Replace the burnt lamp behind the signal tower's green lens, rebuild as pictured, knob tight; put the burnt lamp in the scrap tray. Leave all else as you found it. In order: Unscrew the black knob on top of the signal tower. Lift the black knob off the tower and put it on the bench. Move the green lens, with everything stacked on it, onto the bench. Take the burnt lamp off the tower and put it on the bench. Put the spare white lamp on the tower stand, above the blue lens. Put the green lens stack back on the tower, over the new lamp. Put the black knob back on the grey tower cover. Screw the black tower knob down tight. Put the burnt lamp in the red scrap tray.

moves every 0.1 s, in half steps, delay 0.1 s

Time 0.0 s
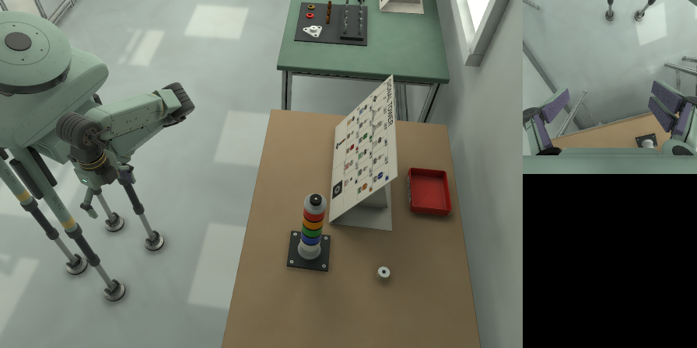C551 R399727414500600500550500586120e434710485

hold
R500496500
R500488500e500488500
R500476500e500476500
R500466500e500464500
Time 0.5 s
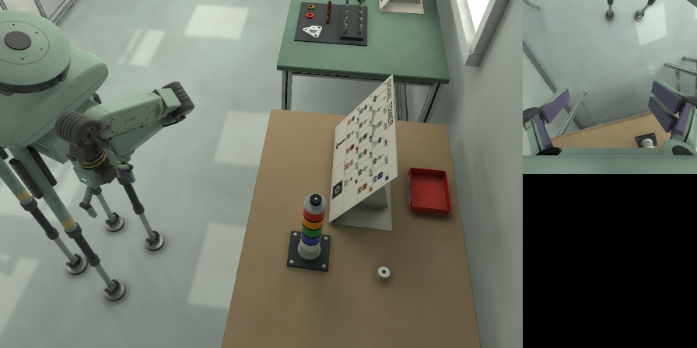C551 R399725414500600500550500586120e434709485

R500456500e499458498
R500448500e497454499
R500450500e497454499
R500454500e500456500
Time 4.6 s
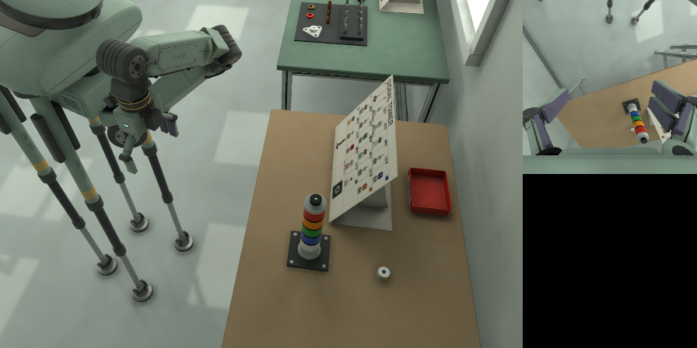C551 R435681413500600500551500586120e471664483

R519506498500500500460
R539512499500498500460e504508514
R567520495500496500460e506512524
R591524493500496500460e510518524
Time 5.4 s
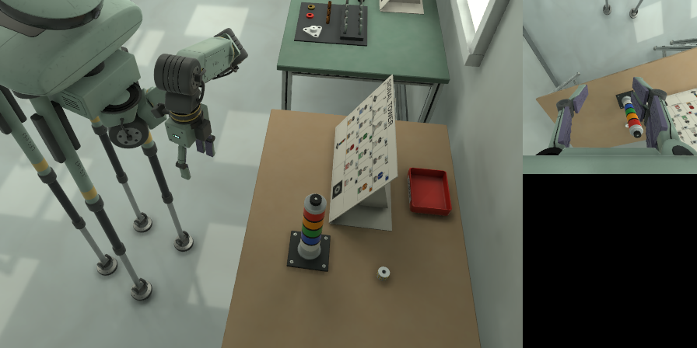C551 R462688411499600500547500588067e474670488

R607532491499494498500e515524500
R608532492e515524495
R605530491501496497500
R605530491501496497500
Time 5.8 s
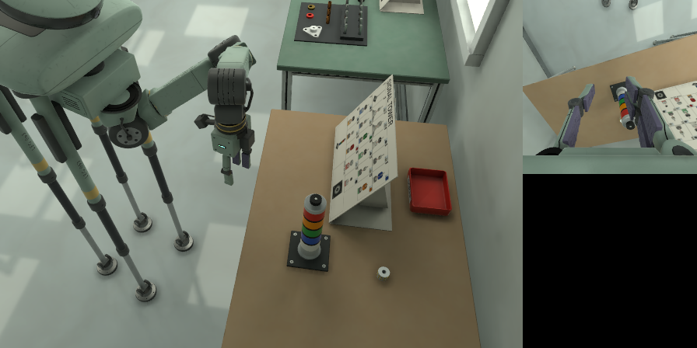C551 R484695409499600500545500590050e478675489

R603530490499496498500
R603530490498494496500
R605528491498494496500
R605530491
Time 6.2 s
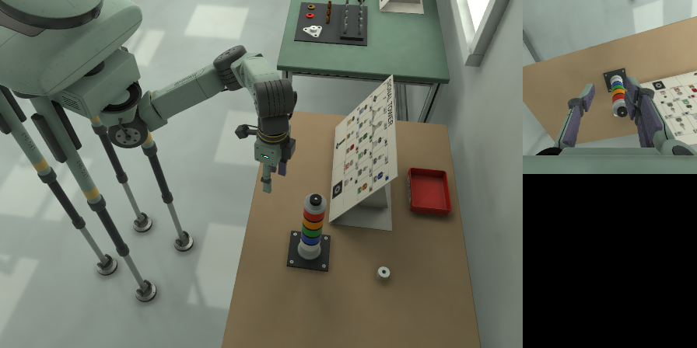C551 R506701407499600500541500591050e481680484

R599530492499496498500
R586526491
R562516493
R537510495499498498500
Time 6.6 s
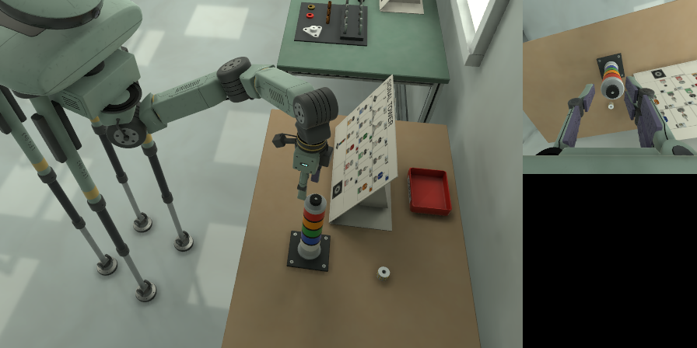C551 R525707406499600500539500592050e483683477

R516504497
hold
hold
hold
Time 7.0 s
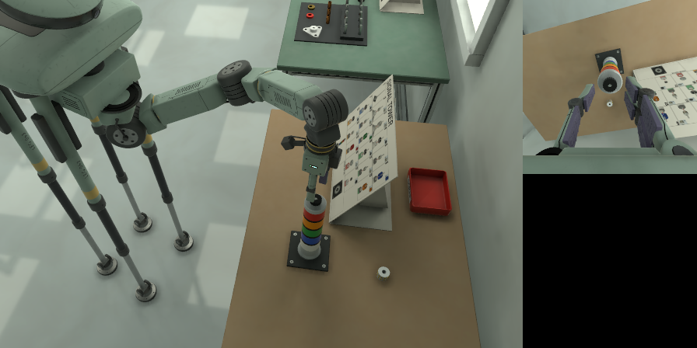C551 R528708405499600500538500592050e483684474

hold
R503512497
R505526496
R506540498
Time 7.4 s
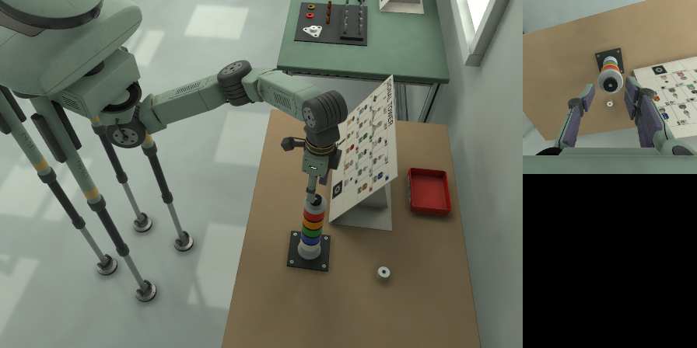C551 R528709405500600500538500592050e483684474

R504544500
R502536499
R500526500499500498467
R499512498
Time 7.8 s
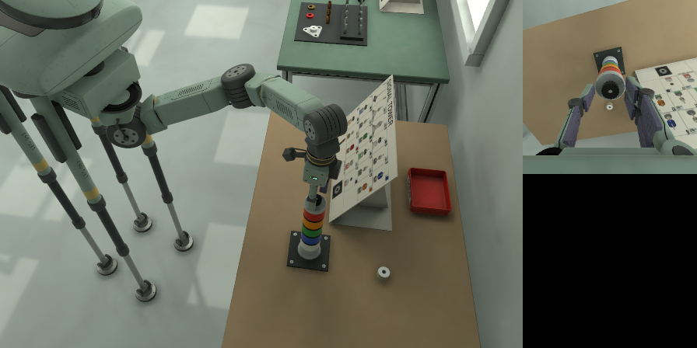C551 R529717405500600500538500592050e485689476

R500506500500500500500
R500502500
hold
hold
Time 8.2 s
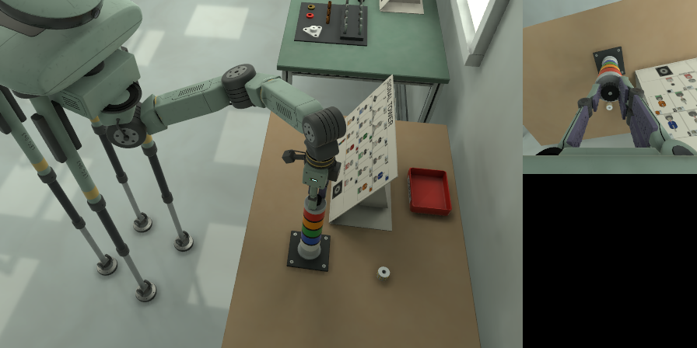C551 R529718405500600500538500592029e485689477

hold
hold
hold
R499500498500474500500
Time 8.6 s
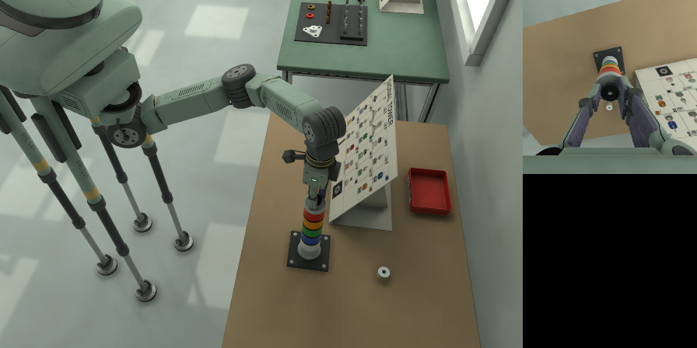C551 R529718405500600500538500593028e485689477

R499500498500446500500
R500500500500418500500
R500500500500400500500
R500500500500388500500
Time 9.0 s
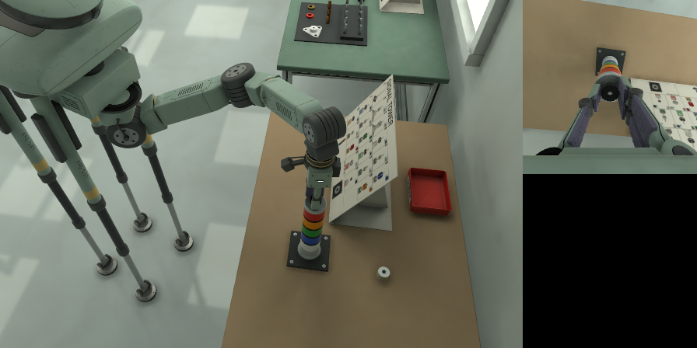C551 R529718405500600500496500600028e485689477

R501500502500388500500
R501500502500390500500
R502500504500388500500
R502500504500388500500
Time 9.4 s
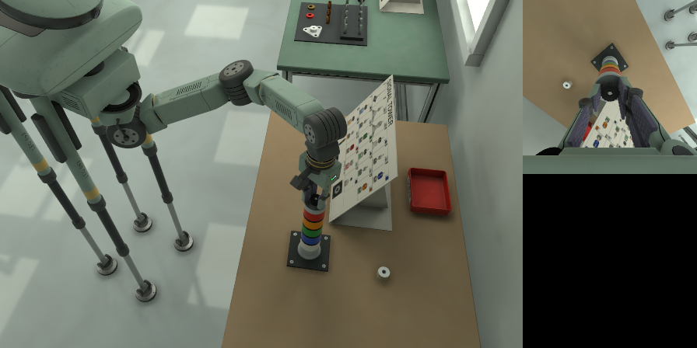C551 R529718404500600500426500567028e484686477

R500500504500388500500
R500500504500388500500
R498500505500390500500
R498500505500390500500
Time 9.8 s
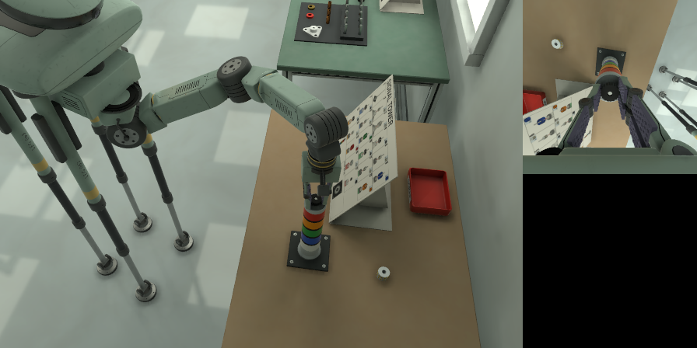C551 R530718404500600500400500494028e483684477

R498500505500388500500
R496500506503390501500
R495500504501390502500
R495500504501388502500
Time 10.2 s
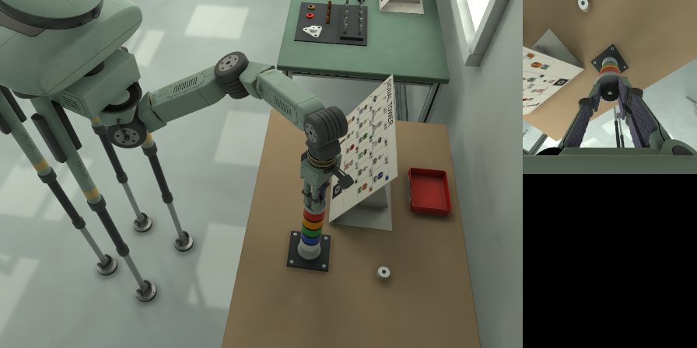C551 R530718404501600499435500424028e482681478

R494500502501390502500
R494500502501390502500
R494500501499392503505e500500500
R494500501499390503500
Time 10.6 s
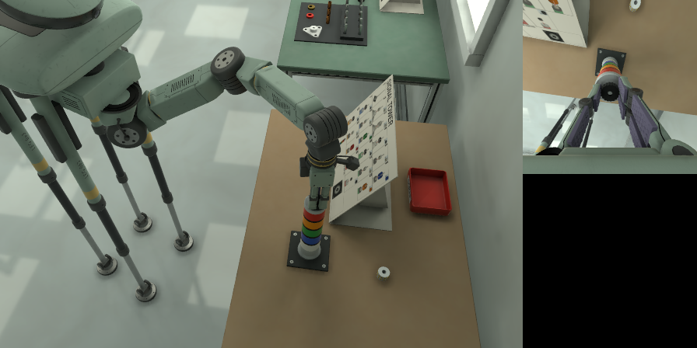C551 R530718405501600500509500400028e480677478

R494500501499390503500e502504499
R495500498501390502500e500504500
R495500498498388501500
R497500497498388501500e503504501
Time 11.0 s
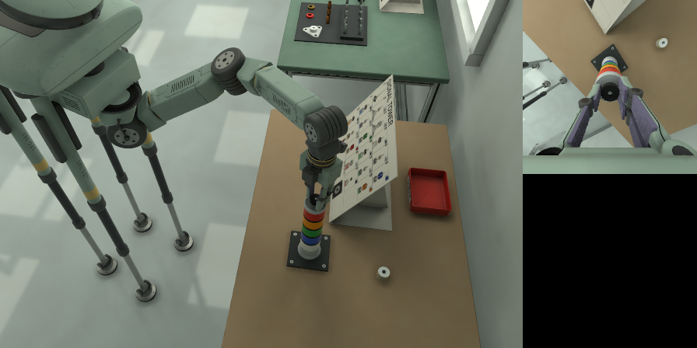C551 R530718405501600500584499445028e480677478

R497500497500394500500
R498500496500406500500
R498500496498426501500
R498500496498458501500
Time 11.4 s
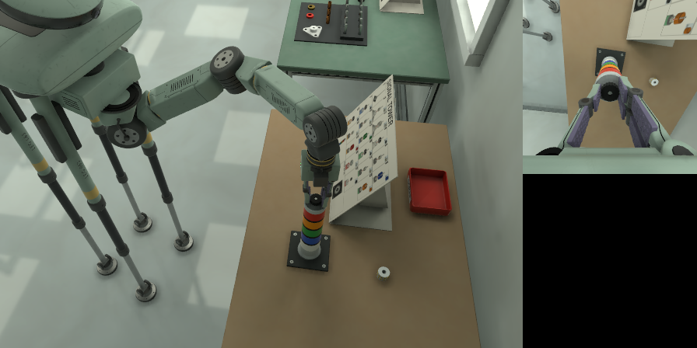C551 R530718405501600501600499503028e480677478

hold
hold
hold
R500500496500528500510
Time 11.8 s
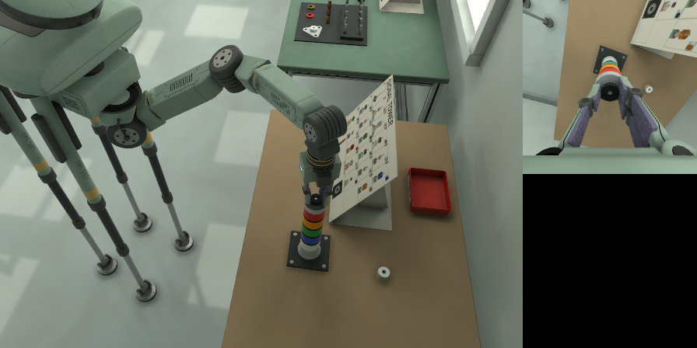C551 R530718405500600500599499515028e479676478

R500500496500558500500e510518498
R501500497500588500500
R501500502500604500500
R500500500500610500500
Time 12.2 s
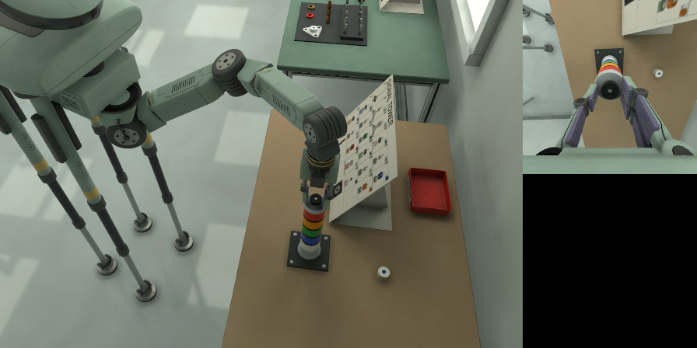C551 R530718405501600500595499470038e481679478

R500500500500614500500
R502500499501614502500
R502500499500612500500
R500500500500614500500
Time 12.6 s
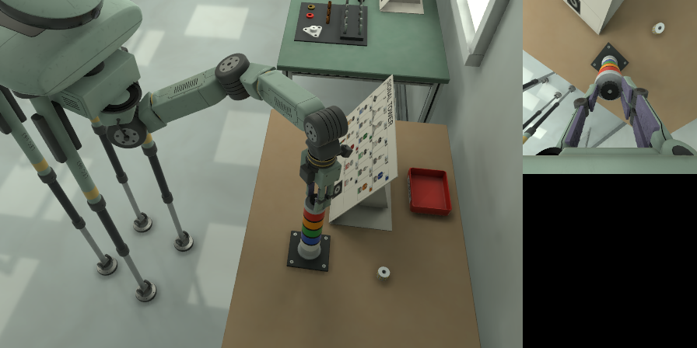C551 R530718405500600500544500410038e482682478

R501500502502616499500
R500500500502614499500
R500500500500614500500
R500500500500614500500
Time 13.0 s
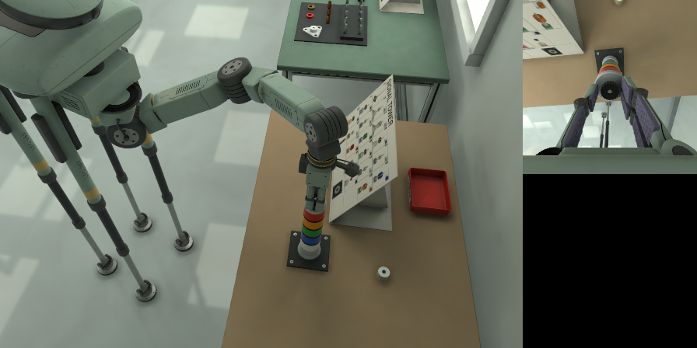C551 R530718405500600500464500407038e483685477

R502500499500614500500
R499500498500614500500
R500498500500616500500
R500500500500612500500
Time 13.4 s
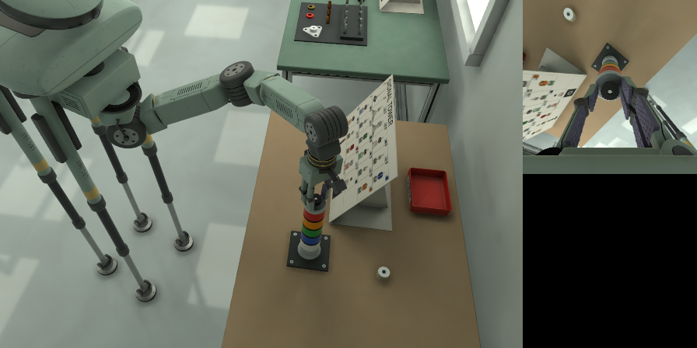C551 R530718405500600500407500463038e484687477

R500500500500614500500
R500500500500616500500
R500500500502614499500e497492499
R500500500500616500500
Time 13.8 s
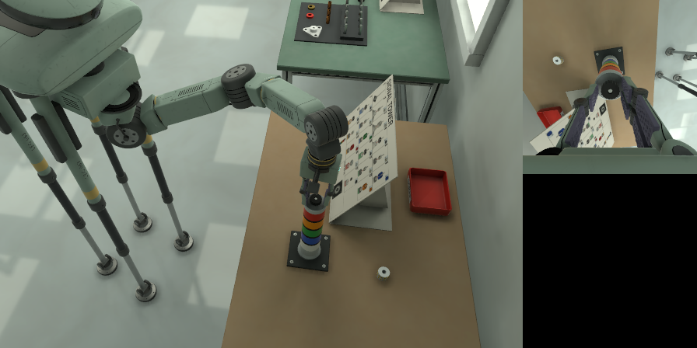C551 R530718405500600500410500543038e485689476

R500498500500614500500
R500500500500614500500
R500500500500612500500
R499500498500612500500
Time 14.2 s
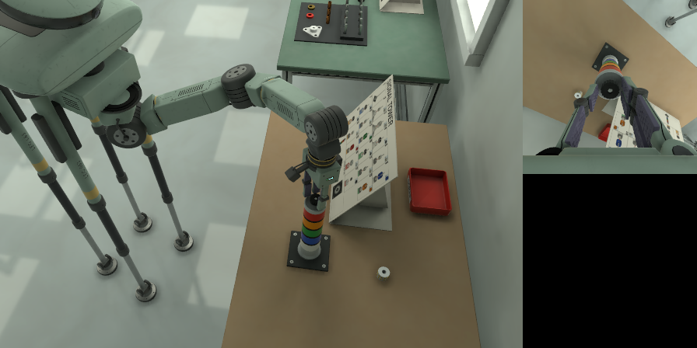C551 R530718405500600500470500595038e485689476

R500500500500610500500e496486502
R500500500502596499500
R500498500500568500486
R500500500500514500500
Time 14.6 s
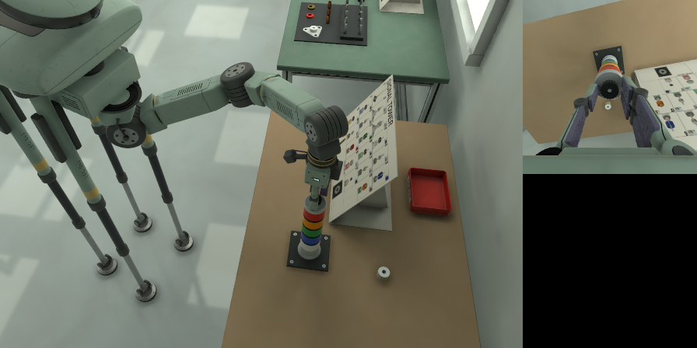C551 R530717405500600500541500591038e485688476

R500500500500460500500
R500498500500418500500
R500498500500394500500
R500498500500384500500
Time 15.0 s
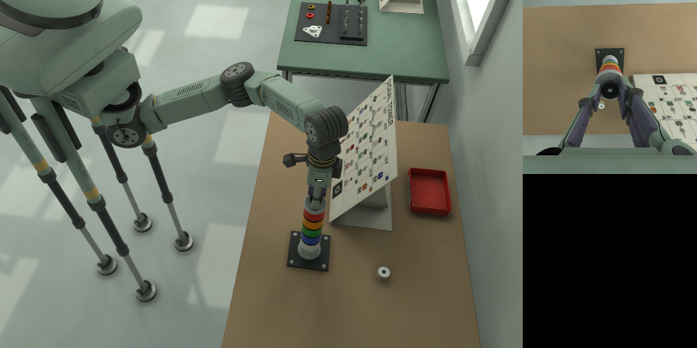C551 R530718405500600500499500600028e484687476

R500498500500384500494
R500498500500382500500
R500498500500384500500
R500498500500382500500
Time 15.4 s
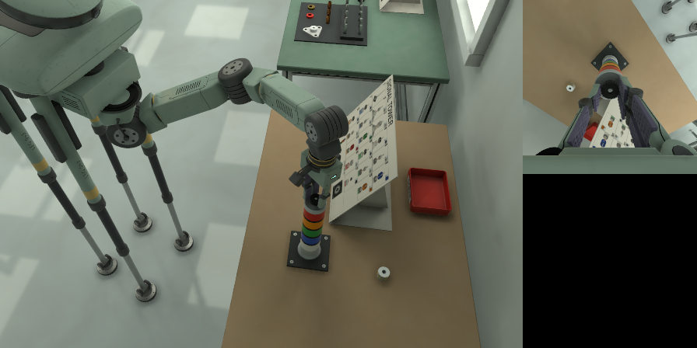C551 R530718405500600500433500574028e484685477

R499498498500384500500
R499498498500386500500
R499498498500386500500
R499498498499386498500
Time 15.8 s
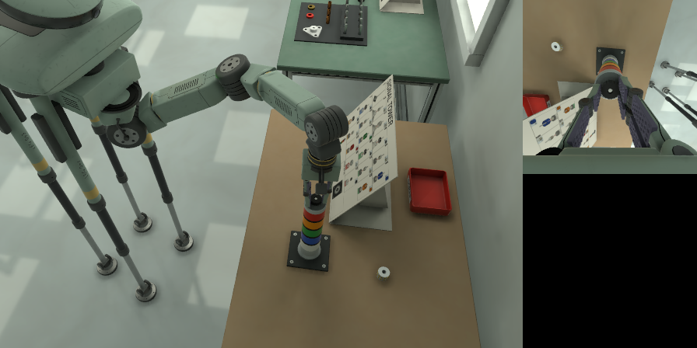C551 R530717405500600500400500500028e482682477

R501498497499384498500
R501498497499386498500
R501498497499384498500
R501498497499384498500
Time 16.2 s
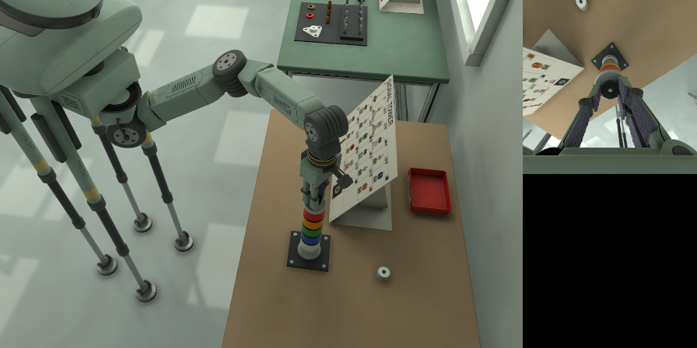C551 R530717405500600500433500426028e481679477

R501498497499386498500e497496499
R501498497499384498500
R503498497499384498500e502504499
R504498498499382498500
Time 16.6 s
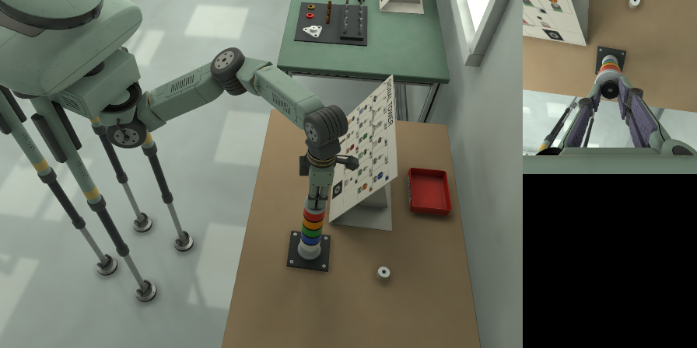C551 R530717405500600500509500400028e480677477

R504498498499384498500
R502498499499382498500e502502499
R502498499500382500500
R502498499500384500500
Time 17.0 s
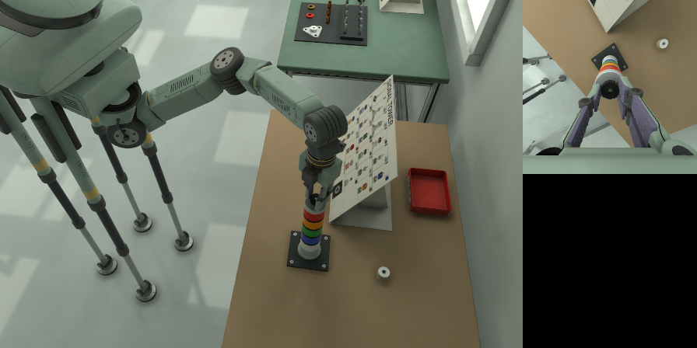C551 R530717405500600500579500439028e480677477

R503498501499386498500
R503498501500402500500
R503498501500424500500
R503498501500454500500
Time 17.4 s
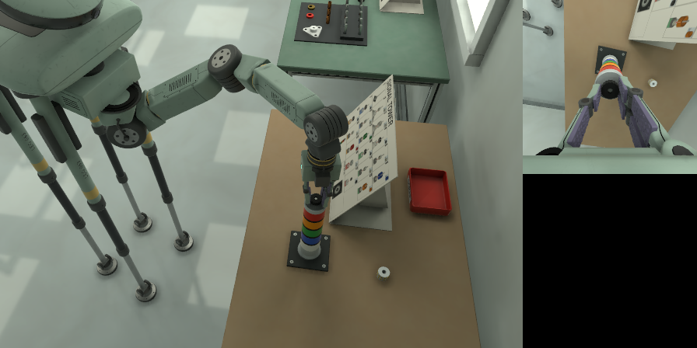C551 R530717405500600500600500509028e479675477

hold
hold
hold
R503498501500528500510
